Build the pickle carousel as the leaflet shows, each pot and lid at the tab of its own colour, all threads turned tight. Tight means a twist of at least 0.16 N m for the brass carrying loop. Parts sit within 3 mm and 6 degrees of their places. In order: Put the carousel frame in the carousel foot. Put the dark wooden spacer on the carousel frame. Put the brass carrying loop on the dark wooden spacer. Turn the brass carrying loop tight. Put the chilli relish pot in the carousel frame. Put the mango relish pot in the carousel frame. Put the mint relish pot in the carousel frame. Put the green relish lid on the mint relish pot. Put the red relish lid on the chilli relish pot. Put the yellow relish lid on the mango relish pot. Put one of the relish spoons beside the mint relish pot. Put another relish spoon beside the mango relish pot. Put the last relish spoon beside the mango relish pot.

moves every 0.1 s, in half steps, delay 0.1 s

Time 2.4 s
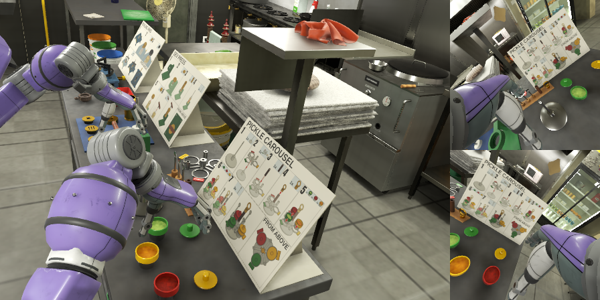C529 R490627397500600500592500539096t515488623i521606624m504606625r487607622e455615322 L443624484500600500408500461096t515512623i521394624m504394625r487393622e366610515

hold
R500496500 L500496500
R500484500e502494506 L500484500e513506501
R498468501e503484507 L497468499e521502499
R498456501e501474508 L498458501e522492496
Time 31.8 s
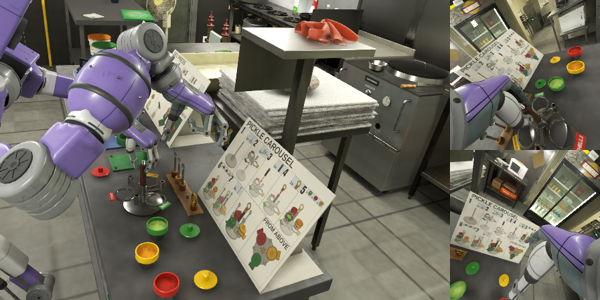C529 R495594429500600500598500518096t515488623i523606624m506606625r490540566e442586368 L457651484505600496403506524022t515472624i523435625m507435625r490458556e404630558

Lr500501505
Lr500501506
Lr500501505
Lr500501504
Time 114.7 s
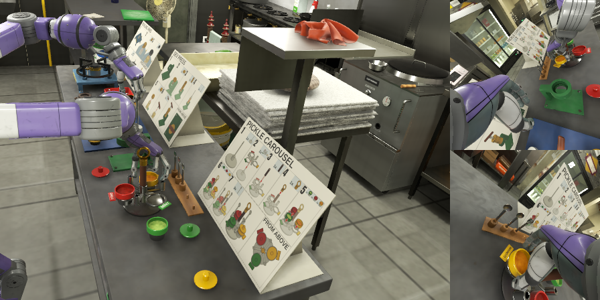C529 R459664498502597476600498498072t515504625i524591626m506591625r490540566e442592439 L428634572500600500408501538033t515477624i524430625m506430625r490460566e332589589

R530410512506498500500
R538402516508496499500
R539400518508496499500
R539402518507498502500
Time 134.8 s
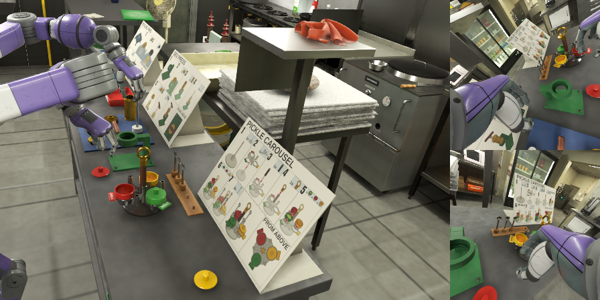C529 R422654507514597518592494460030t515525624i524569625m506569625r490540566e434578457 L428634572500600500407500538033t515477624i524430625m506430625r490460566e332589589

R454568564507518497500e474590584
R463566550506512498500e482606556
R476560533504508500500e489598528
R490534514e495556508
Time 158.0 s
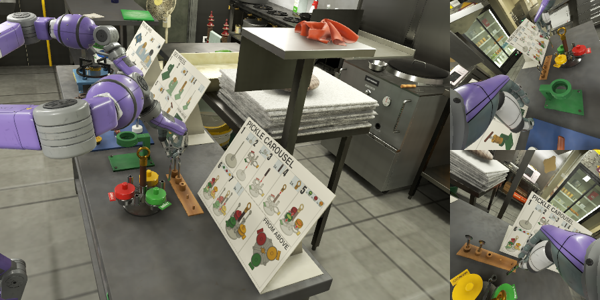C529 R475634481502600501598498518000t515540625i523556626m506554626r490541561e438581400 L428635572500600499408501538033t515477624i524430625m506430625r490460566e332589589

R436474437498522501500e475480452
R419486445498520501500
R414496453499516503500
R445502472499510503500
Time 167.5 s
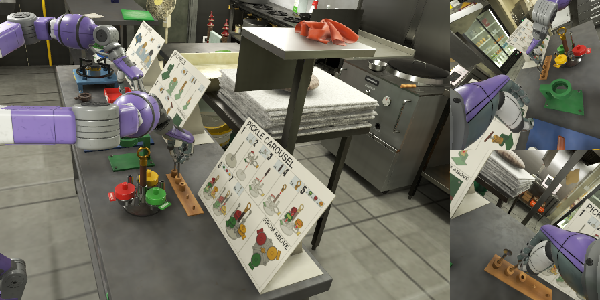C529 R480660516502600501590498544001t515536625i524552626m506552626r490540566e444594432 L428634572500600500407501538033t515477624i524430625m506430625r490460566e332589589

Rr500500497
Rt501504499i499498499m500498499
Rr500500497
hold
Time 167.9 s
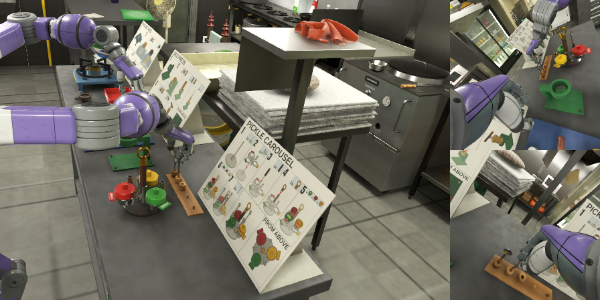C529 R480660515502600501590498544000t515537624i524552626m506553625r490540563e444594432 L428634572500600500407501538033t515477624i524430625m506430625r490460566e332589589

hold
R500484500
R500466500
R499458498500502500500e498474494
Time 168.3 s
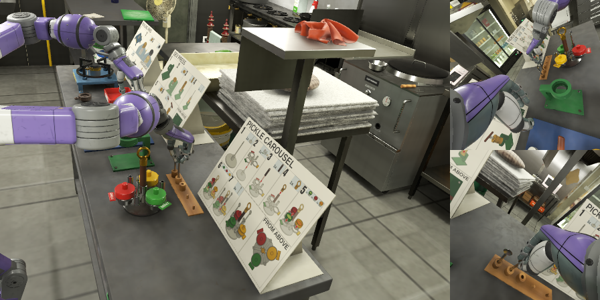C529 R480658516502600501590498544000t515537624i524552626m507553625r490540561e444592431 L428635572500600500407501538033t515477624i524430625m506430625r490460566e332589589

R497462493500506500500e498472494
R495464476500516500500
R492464460500528500500
R489466455500534500500
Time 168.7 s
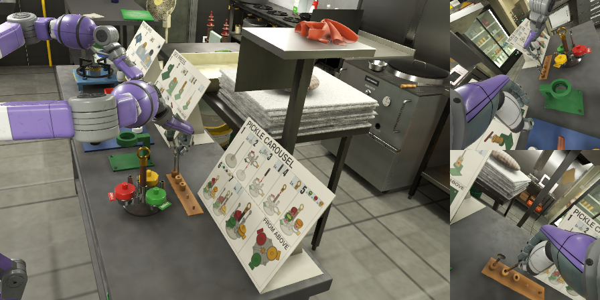C529 R479650512502600501593498536000t515537624i524552626m507553625r490540561e443586428 L428635572500600500407501538033t515477624i524430625m506430625r490460566e332589589

R488466451498536501500
R488466451499536503500
R488466451498536501500
R489466448498538501500
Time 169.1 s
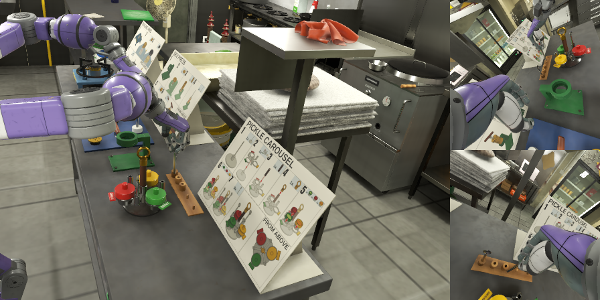C529 R477642501502600501599498510000t515537624i524552626m507553625r490540561e442582423 L428634572500600500408501538033t515477624i524430625m506430625r490460566e332589589

R488468451500538500500
R488468451500536500500
R489468455498534501500
R493480471498522501500
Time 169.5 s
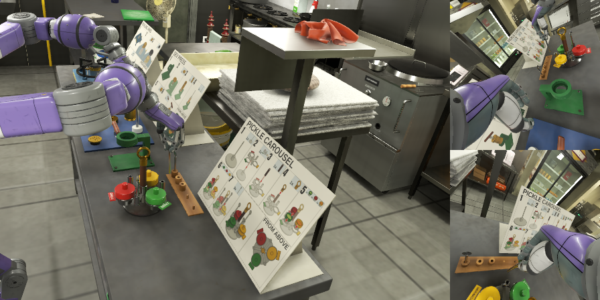C529 R474635491502600500599498483000t515537624i524552626m507553625r490540561e441578419 L428635572500600500408501538033t515477624i524430625m506430625r490460566e332589589

R496494491498508501500
hold
hold
R490512508495500504500
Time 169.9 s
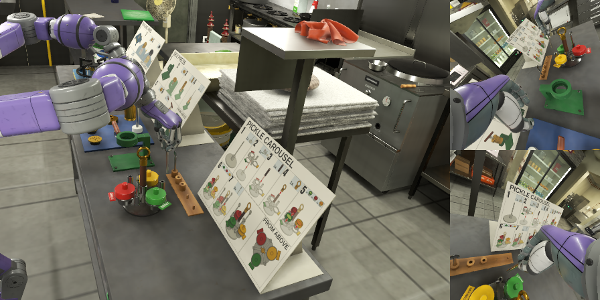C529 R474634488502600499597498477000t515537624i524552626m507553625r490540561e441577419 L428635572500600500407501538033t515477624i524430625m506430625r490460566e332589589

R482522513490500508500
R485532510
R495534504
R498526501
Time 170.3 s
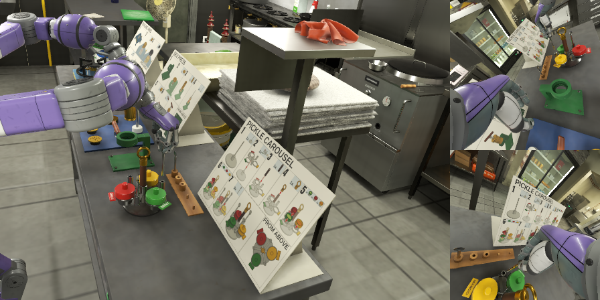C529 R471639490498600495597500477000t515537624i524552626m507553625r490540561e442580424 L428635572500600500407501538033t515477624i524430625m506430625r490460566e332589589

hold
hold
hold
R501500502
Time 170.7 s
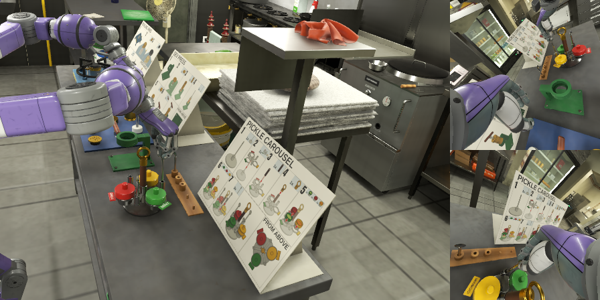C529 R471641490499600495597500477000t515537624i524552626m507553625r490540561e442580424 L428634572500600500408501538033t515477624i524430625m506430625r490460566e332589589

R501504504
R501508504
R500510500
R500512500
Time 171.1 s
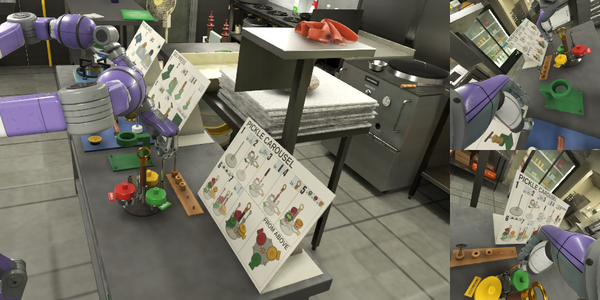C529 R471642491499600495597500477000t515537624i524552626m507553625r490540561e442581424 L428635572500600500407501538033t515477624i524430625m506430625r490460566e332589589

R500514500
hold
hold
hold
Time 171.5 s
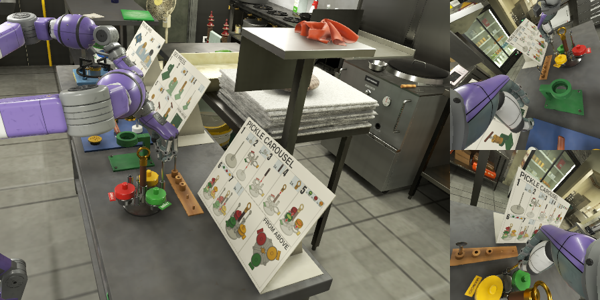C529 R471644491499600495597500477000t515537624i524552626m507553625r490540561e442582425 L428634572500600500407501538033t515477624i524430625m506430625r490460566e332589589

R500512500501500502500
R502524499
R502526499
R502518499
R500510500
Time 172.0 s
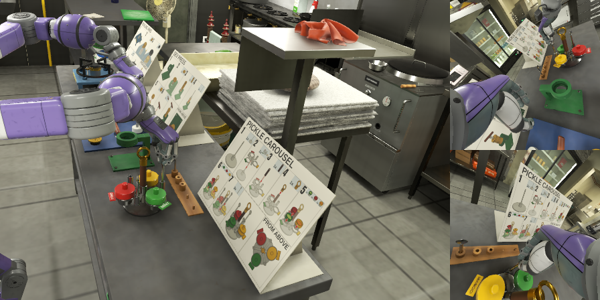C529 R471648491498600495597501477000t515537624i524552626m507553625r490540561e443584425 L428635572500600500407501538033t515477624i524430625m506430625r490460566e332589589

hold
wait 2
Rt500502499i500499499m500499499
Rt500499500i500499500m500499500
Ri500501500m500501500
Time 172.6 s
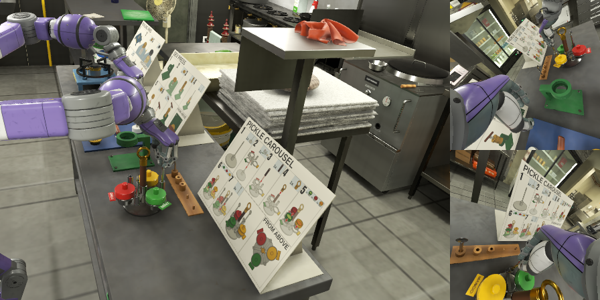C529 R471649491498600495597501477001t515537624i524552626m507553625r490540561e443584425 L428634572500600500407501538033t515477624i524430625m506430625r490460566e332589589

Rt500498500i500502500m500502500
Rt500498500i500503500m500503500
Rt500497500i500504500m500503500
Rt500492500i500512500m500509500r500500502
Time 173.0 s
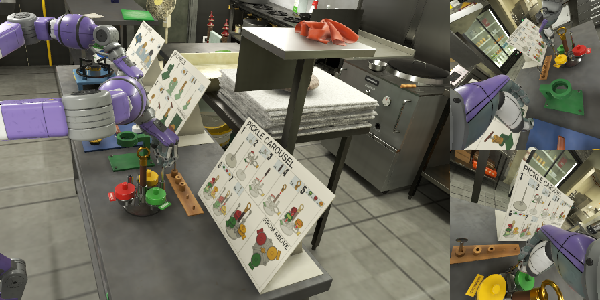C529 R471649491498600495597501477006t515534624i524554626m507555625r490540561e443584425 L428634572500600500407501538033t515477624i524430625m506430625r490460566e332589589

Rt500492500i500512500m500511500r500500503
Rt500495500r500500504
Ri500503500m500504500
hold
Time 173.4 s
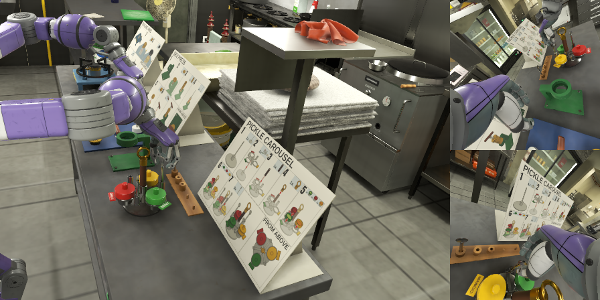C529 R471649491498600495597501477024t515527624i524566626m507566625r490540565e443584425 L428634572500600500407501538033t515477624i524430625m506430625r490460566e332589589

hold
hold
Rr500500501
hold
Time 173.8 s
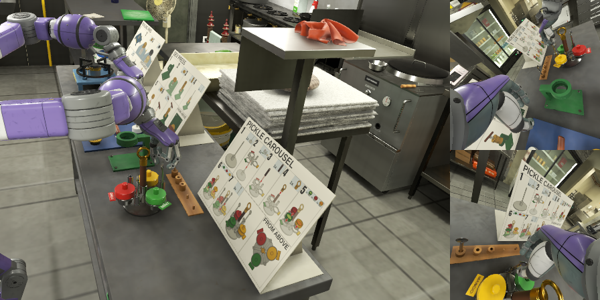C529 R471649491498600495597501477025t515527624i524566626m507566625r490540565e443584425 L428634572500600500407501538033t515477624i524430625m506430625r490460566e332589589

hold
hold
hold
R500478500e496482501 L530508472500486500500i500501500m500502500
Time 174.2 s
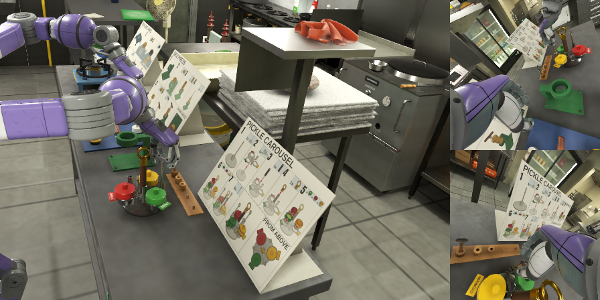C529 R471649491498600495597501477025t515527624i524566626m507566625r490540566e443584425 L428634572500600500407501538033t515477624i524430625m506430625r490460566e332589589

R505458502499498503500 L557514442500470500500i500501500m500501500
R530454512501492502500 L570516429500464500500t501492499i500504500m500504499r500500499
R556462524500484500500 L571518428500464500500t500499500i500502500m500502500r500500501
R568466528500478500500 L571518428501464497500t500497500i500502500m500502500r500500501
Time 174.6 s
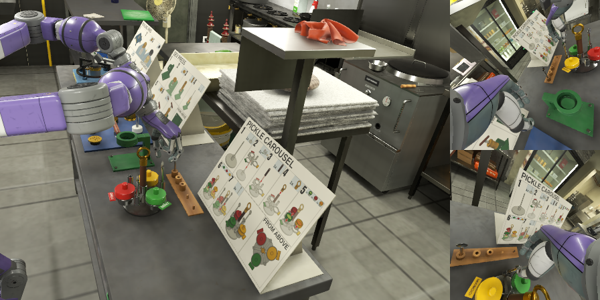C529 R475641492497600495598502481025t515527624i524566626m507566625r490540566e442580426 L439637560500600499402500518026t515474624i524432625m506432625r490460565e346586586

R563474519500474500500 L570518431501464497500t501490498i499506499m500506499r500500498
R542486493500470500500 L571518427501464497500t500500501i500501500m500501500r500500499e591486453
R515502465501468497500 L571518428501464497500i500499500m500498500r500500501e590488445
R492514439501468497500 L570516429501466497500r500500501e589494437
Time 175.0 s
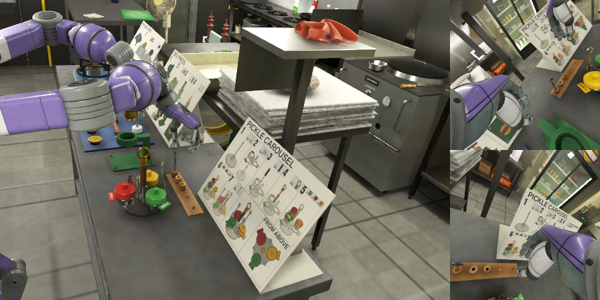C529 R486637494498600494600502501025t515527624i524566626m507566625r490540566e442581421 L455641546501600500400501492020t516470624i523435625m506436625r490460565e365583576

R478518423502466499500 L570516429500466500500
R469524418501464502500 L570518429500464500500
R469524418500464500500 L568518432501464497500
R470522419500464500500 L551528449501474497500
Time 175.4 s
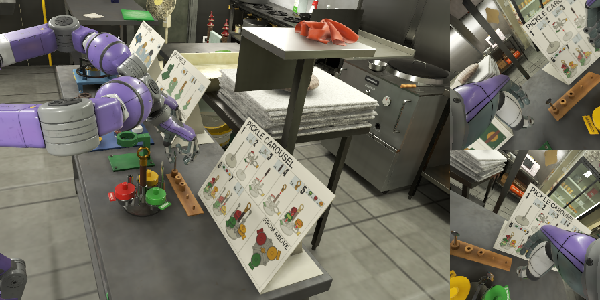C529 R482641478500600494596501526025t515527624i524566626m507566625r490540566e438584398 L470645531501600500406501466026t515474625i523433625m506433625r490460566e384585560

R469522418501464502500 L532534467502484499500
R469522418501464502500 L516524485502492499500
R470522419500466500500
R470524419498466501500
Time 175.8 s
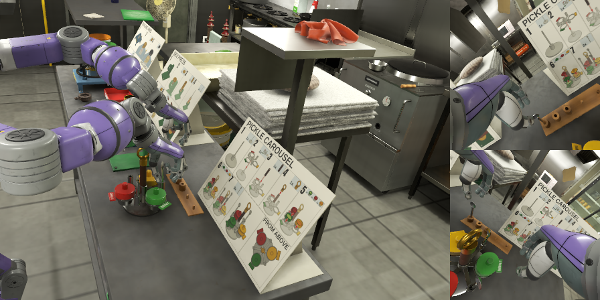C529 R475646460502600495586501551025t515527624i524566626m507566625r490540566e426590377 L476650525501600501410501456026t515474625i523433625m506433625r490460566e389588553

R472522425499468503500
R483514455501480502500
R494506483 L500500500
hold
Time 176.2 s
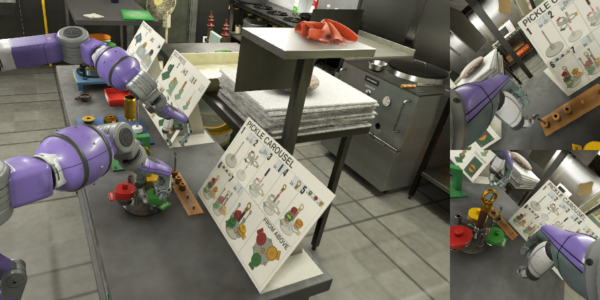C529 R471650447503600495575501566025t515527624i524566626m507566625r490540566e417595367 L476650524501600501410502456026t515474625i523433625m506433625r490460566e389588553

hold
L500520500e503504497
L502538499e505514496
L502546499e505520496
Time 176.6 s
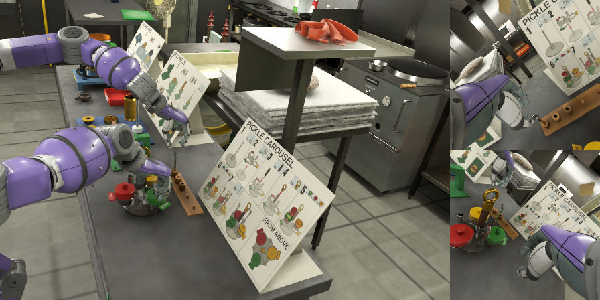C529 R471650447502600495575502566025t515527624i524566626m507566625r490540566e417595367 L476653525501600501410502456026t515474625i523433625m506433625r490460566e390589552

L501542502
L500526500
hold
L500500500
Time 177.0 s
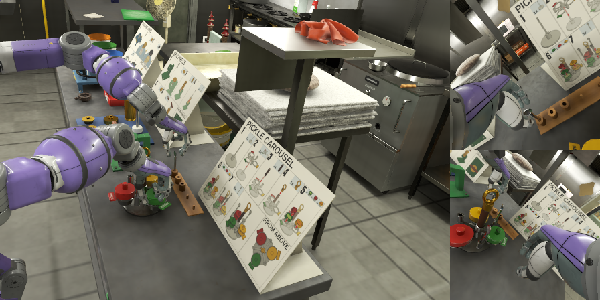C529 R471650448502600495575502566025t515527624i524566626m507566625r490540566e417595367 L476660525501600501410502456026t515474625i523433625m506433625r490460566e390592552

hold
Lt500495499i500502500m500502500
Lt500493499i500504500m500504500
Lm500504500
Lt500496500i500504500m500504500
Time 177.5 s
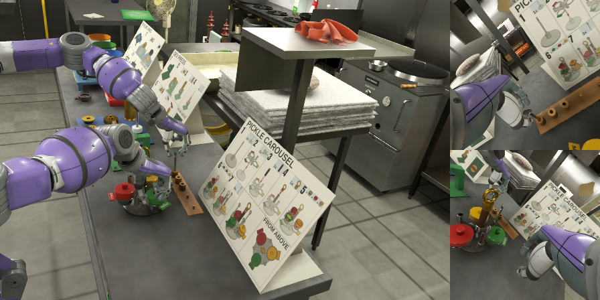C529 R471650448502600495575502566025t515527624i524566626m507566625r490540566e417595367 L476660525501600501410502456018t515469624i524436625m506435625r490460566e390592552

Lt500497500i500504500m500504500
Li500504500m500504500
Lt500497500i500504500m500504500
Lt500497500i500504500m500504500
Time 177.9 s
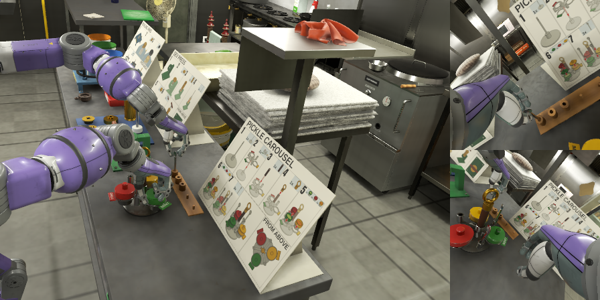C529 R471650448502600495575502566025t515527624i524566626m507566625r490540566e417595367 L476660525501600501410502456010t515465624i524440625m506440625r490460566e390592552

Lt500497500i500505500m500505500
Lt500497500i500505500m500505500
Lt500497500i500505500m500505500
Lt500498500i500505500m500505500
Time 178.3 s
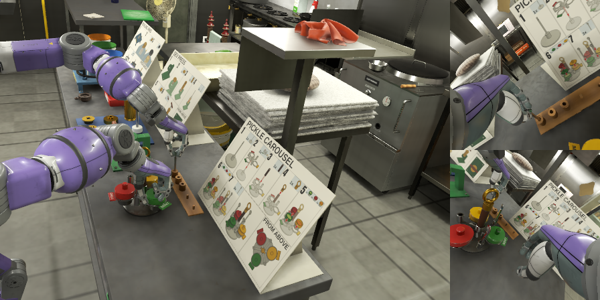C529 R471650448502600495575502566025t515527624i524566626m507566625r490540566e417595367 L476660525501600501410502456002t515462624i524446626m506446625r490460566e390592552

Lt500497499i499501499m500501499r500500499
Lt500496499r500500497
Lt500495498
Li500502499m500502499r500500497
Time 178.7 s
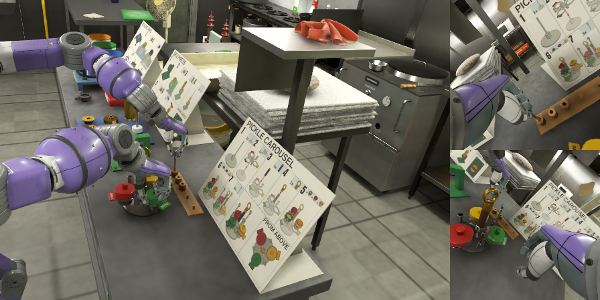C529 R471650448502600495575502566025t515527624i524566626m507566625r490540566e417595367 L476660525501600501410502456001t515462624i523446625m506446625r490460564e390592552

Li500504499r500499498
hold
hold
L500484500
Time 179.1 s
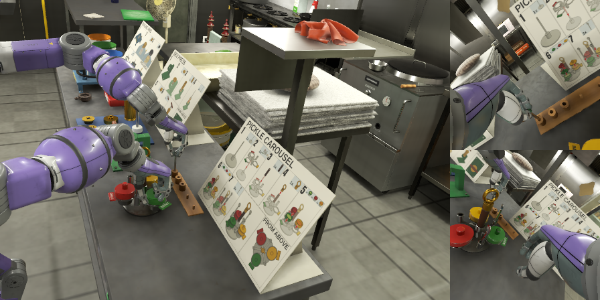C529 R471650448502600495575502566025t515527624i524566626m507566625r490540566e417595367 L476660525501600501410502456000t515462624i524447625m506447625r490459561e390592552

L500466500
L495456498
L484458491498498501500
L454460479498494501500
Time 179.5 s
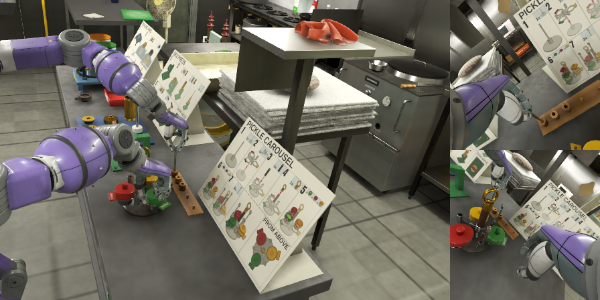C529 R471650448502600495575502566025t515527624i524566626m507566625r490540566e417595367 L475653524501600501410502456000t515462624i524447625m506447625r490459561e389588553

L426460462500492500500e478458521
L415458449500490500500e481450511
L420456440501488502500
L432452432501484502500
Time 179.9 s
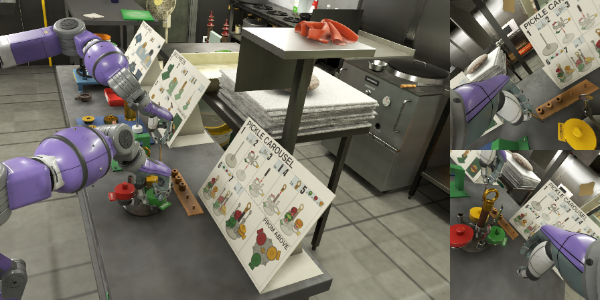C529 R470650448502600495575502566025t515527624i524566626m507566625r490540566e417595367 L460644516502600501413502451000t515462624i524447625m506447625r490459561e385579556

L440448420501482502500t501495499i499502499r500500499
L448448417501484502500e518458444
L451450420501484502500e515458443
L469470452
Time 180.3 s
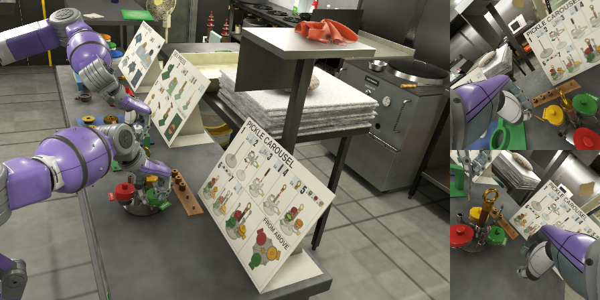C529 R471649448502600495575502566025t515527624i524566626m507566625r490540566e417595367 L448633499502600501420503440000t515462624i524446625m506447625r490459561e388571546

hold
L499498498
L500500500499500503500
hold
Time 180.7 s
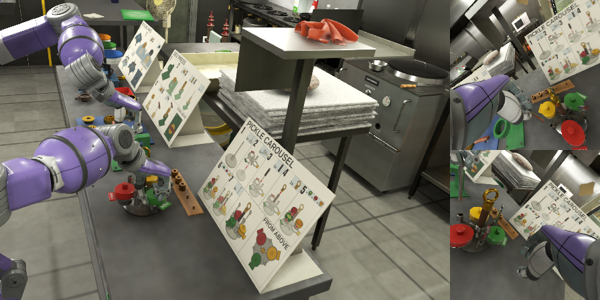C529 R471650448502600495575502566025t515527624i524566626m507566625r490540566e417595367 L445631495501600501421502438000t515461624i524446625m506447625r490459560e389570544

hold
L502518495
L502538493502500499500
L501548491
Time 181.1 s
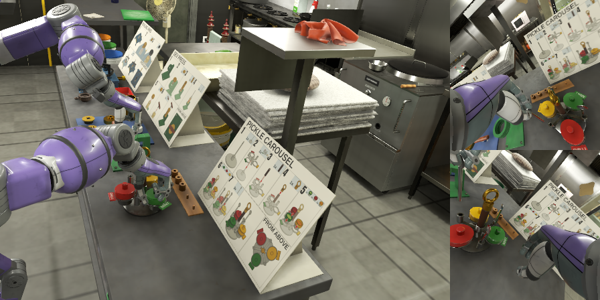C529 R471650448502600495575502566025t515527624i524566626m507566625r490540566e417595367 L445633494501600501422501438000t515461624i524446625m506447625r490459560e390572543

L501544491501500497500
L500526496
hold
L500500500
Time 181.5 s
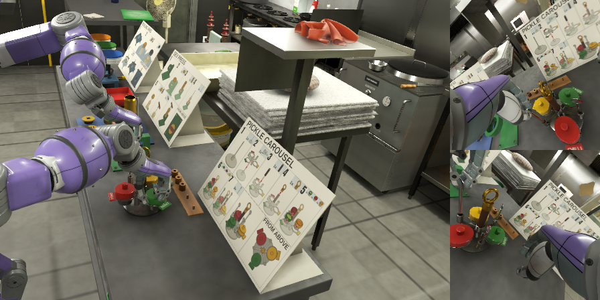C529 R471650448502600495575502566025t515527624i524566626m507566625r490540566e417595367 L445640493502600502422503438000t515461624i524446625m506447625r490459560e392575542

hold
hold
L501502502
L501504504
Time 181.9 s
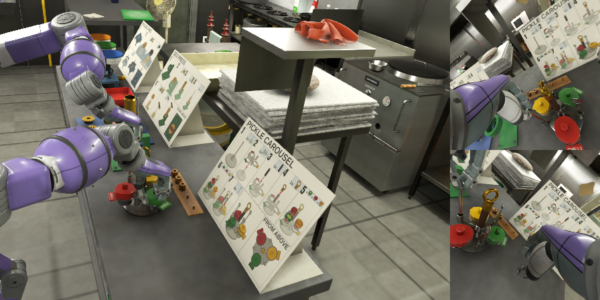C529 R471650448502600495575502566025t515527624i524566626m507566625r490540566e417595367 L445640493502600502422503438000t515461624i524446625m506447625r490459560e392575542

L501508504
L501510502
L500512500
L500512500e502496493
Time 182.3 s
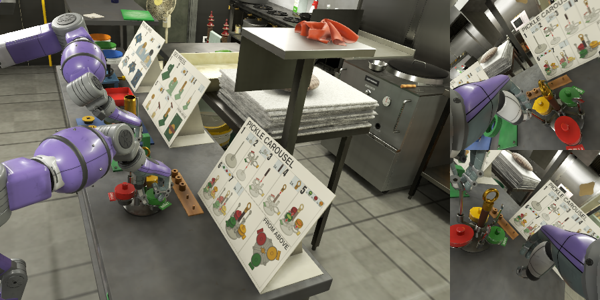C529 R471650448502600495575502566025t515527624i524566626m507566625r490540566e417595367 L445642493502600502422503438000t515461624i524446625m506447625r490459560e392577543

Le500496496
hold
hold
L500500500
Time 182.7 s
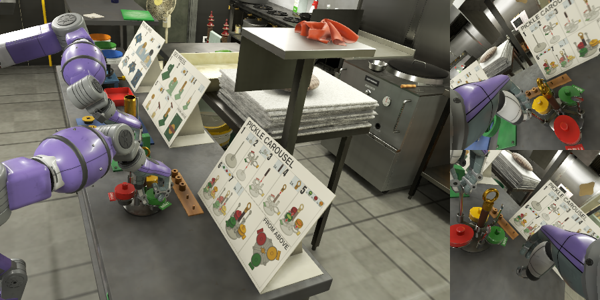C529 R471650448502600495575502566025t515527624i524566626m507566625r490540566e417595367 L446644493502600502422503438000t515461624i524446625m506447625r490459560e392576542

L500502500
L500512500
L500522500
L500524500
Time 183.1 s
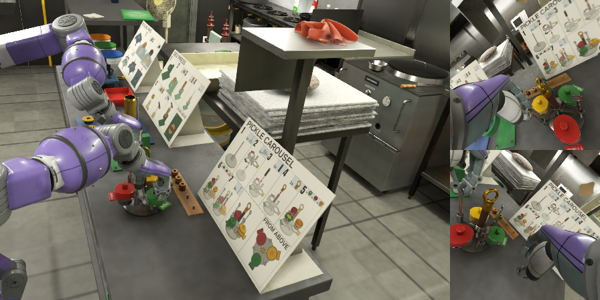C529 R471650448502600495575502566025t515527624i524566626m507566625r490540566e417595367 L445646493502600502422503438000t515461624i524446625m506447625r490459560e392578542

L502518499501500502500
L500510500
L500504500
hold
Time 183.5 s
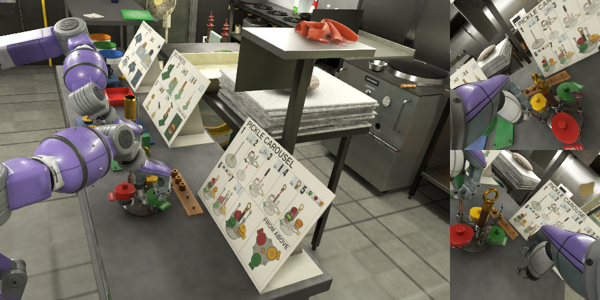C529 R471650448502600495575502566025t515527624i524566626m507566625r490540566e417595367 L446649493501600502422502438000t515461624i524446625m506447625r490459560e393579542

hold
Lt501497499i500502499m500501499
Lt500499500i500501500m500501500
Lt500501500i500499500m500499500
Lt500501500i500499500m500499500
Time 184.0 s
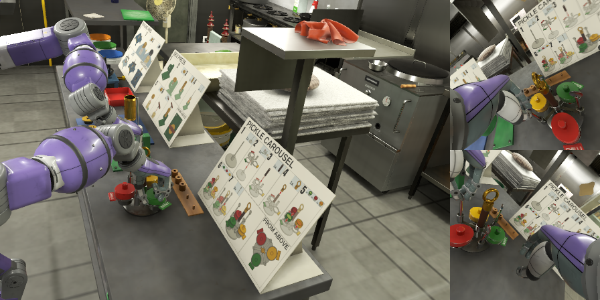C529 R471650448502600495575502566025t515527624i524566626m507566625r490540566e417595367 L446649493501600502422502438001t515462624i524446626m506446625r490459560e393579542

Lt500502500i500498500m500498500
Lt500503500i500497500m500497500
Lt500506500i500493500m500493500r500500501
Lt500509500i500490500m500490500r500501503
Lt500507500r500501504
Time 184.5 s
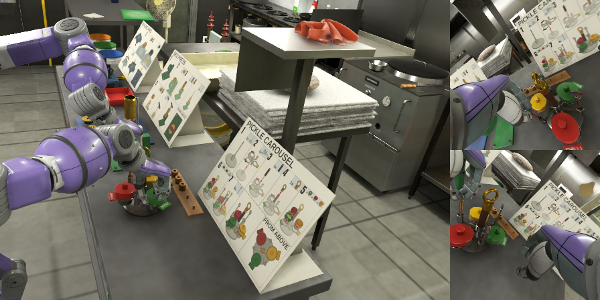C529 R471650448502600495575502566025t515527624i524566626m507566625r490540566e417595367 L446649493501600502422502438012t515467624i524440625m506440625r490459561e393579542

Lm500495500r500501504
hold
hold
hold
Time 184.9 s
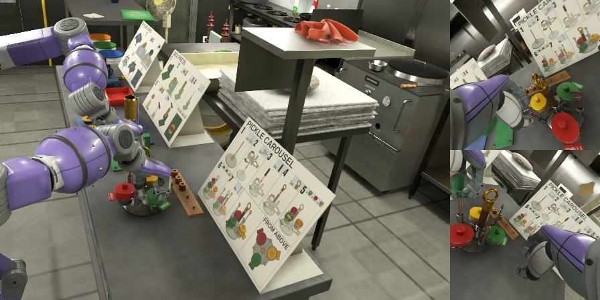C529 R471650448502600495575502566025t515527624i524566626m507566625r490540566e417595367 L446649493501600502422502438024t515472624i524434625m506434625r490460565e393579542

hold
hold
hold
hold
